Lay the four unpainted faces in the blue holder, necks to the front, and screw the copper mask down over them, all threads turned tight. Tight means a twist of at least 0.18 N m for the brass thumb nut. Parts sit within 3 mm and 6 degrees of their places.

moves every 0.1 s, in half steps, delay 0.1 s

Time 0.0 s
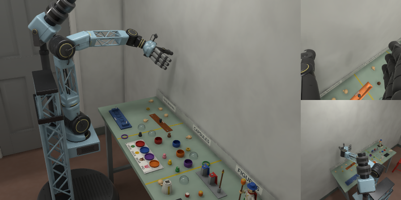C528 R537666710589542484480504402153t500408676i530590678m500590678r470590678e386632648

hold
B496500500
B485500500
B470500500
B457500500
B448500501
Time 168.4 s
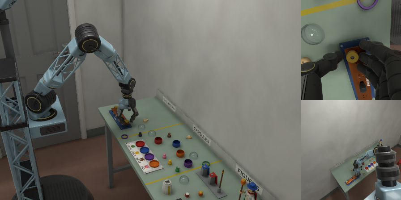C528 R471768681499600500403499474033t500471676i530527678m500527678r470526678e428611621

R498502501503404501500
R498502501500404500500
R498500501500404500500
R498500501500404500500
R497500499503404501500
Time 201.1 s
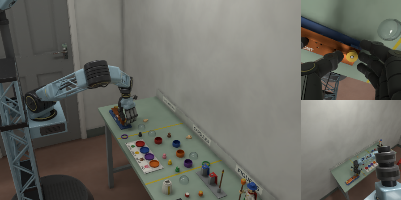C528 R470768682501600499577499436033t500471675i530527678m500527678r470527678e443643585

R499502498500416500500
R500502500501418502500
R499500498501418502500
R502500499500416500500t500500501e509538476
R500500500500416500500
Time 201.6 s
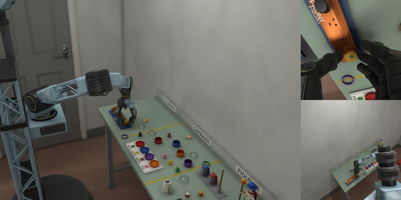C528 R471768682501600500600499509033t500471675i530527678m500527678r470527678e445652579

R500502500500416500500
R502502499500418500500t500501500i500499500m500498500r500499500
R501502497500424500500i500495500m500495500r500495500
R503502498501434502500m500495500
R502502499502458499500i500495500m500495500r500495500
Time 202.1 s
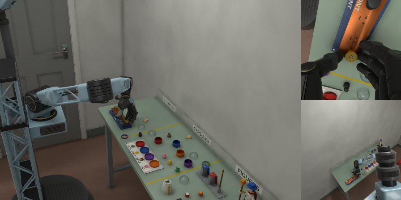C528 R471768681501600500567499574030t500471676i530525678m500525678r470525678e447660575

Ri500500499m500499500r500499500
R497502499500498500500t500504499i500500499m500498499
R498502501t500505499i500499500m500497499r500499500
Ri500499500r500499499
R498500501500504500500
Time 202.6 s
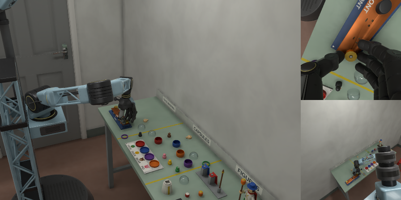C528 R471768681501600501557499582027t500474675i530522678m500524678r470522678e447662574

R497500499500526500500
R497500499500554500500t500503499i500499500e498486508
R498500501498572501500m500497499r500499500
R500500500498580501500t500505499i500497500m500495499r500497500
R500500500499584498500
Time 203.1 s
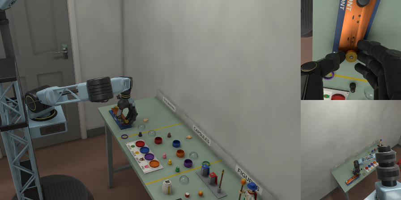C528 R471768681501600500585499552024t500476675i530521677m500523678r470521677e447659575

R500500500499586498500t500505499m500494499e493472516
R500500500500586500500t500505499i500498500r500498500
R500500500500584500500i500498499m500493498
R500500500500584500500m500492498r500498500
R498500501500586500500t500506498
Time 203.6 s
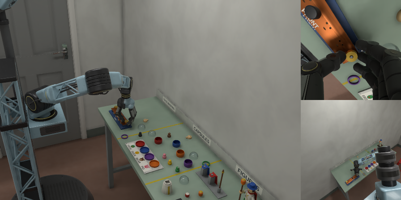C528 R470768682501600499597499476025t500477675i530518677m500525679r470517677e445650580

R500500500498586501500i500499500e493468523
R501500502498586501500
R501500502499588498500
R500500500499588498500e490466525
R500500500500588500500
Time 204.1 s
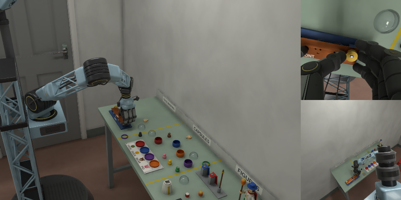C528 R470768682500600499549499413023t500478675i530517677m500524679r470516677e443641587

R502500499500588500500
R502500499497588499500
R502500499497590499500
R499500498500592500500
R496500500500592500500
